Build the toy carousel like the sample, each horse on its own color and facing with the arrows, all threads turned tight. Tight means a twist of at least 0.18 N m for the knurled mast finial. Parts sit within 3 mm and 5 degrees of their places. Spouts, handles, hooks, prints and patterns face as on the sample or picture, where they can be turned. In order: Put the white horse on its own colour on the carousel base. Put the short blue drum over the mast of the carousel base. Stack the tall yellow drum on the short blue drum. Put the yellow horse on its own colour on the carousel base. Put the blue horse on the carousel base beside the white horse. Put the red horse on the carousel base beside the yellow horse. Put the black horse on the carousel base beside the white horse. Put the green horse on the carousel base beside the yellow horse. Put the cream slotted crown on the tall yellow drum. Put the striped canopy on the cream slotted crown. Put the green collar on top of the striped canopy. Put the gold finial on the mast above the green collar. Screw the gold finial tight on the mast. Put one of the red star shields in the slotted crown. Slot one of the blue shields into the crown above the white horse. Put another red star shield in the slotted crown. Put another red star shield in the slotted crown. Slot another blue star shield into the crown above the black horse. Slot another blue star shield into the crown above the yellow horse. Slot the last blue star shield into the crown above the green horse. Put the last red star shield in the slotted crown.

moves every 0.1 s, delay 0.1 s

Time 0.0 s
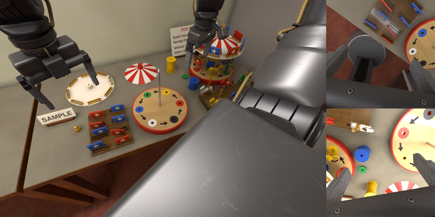C552 R534589383500600500430500429110e587504356 L442570319500600500570500571110e432479254

hold
R500498500 L500498500
R500493500e500494500 L500494500e500494500
R500487500e500487500 L500487499e500487500
R500480499e500480500 L500480499e500480500
R500475499e500476499 L500475499e500477499
R500471499e500474498 L500471500e501475498
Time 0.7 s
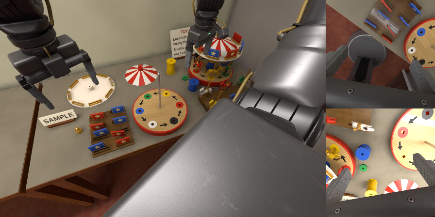C552 R534588383500600500430500429110e587504355 L442570319500600500570500571110e432479253

R500473500e500475499 L500473500e501476499
R500476500e500477500 L500476500e500477500
R500478500e500477501 L499478500e500477500
R499477500e500477500 L499477500e500476500
R500477499e500477500 L500477499e500476500
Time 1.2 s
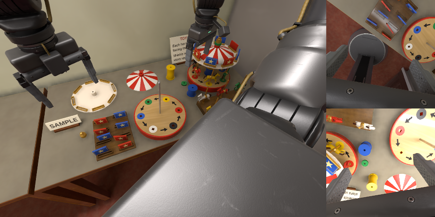C552 R534587383500600500430500429110e587503355 L442568319500600500570500571110e433478253

R500476499e500476500 L500476499e500476500
R500477499e500477500 L500477499e500477500
R500477500e500477500 L500477500e500478500
R500478500e500478500 L500478500e500478501
R500477500e500477500 L500477500e500477500
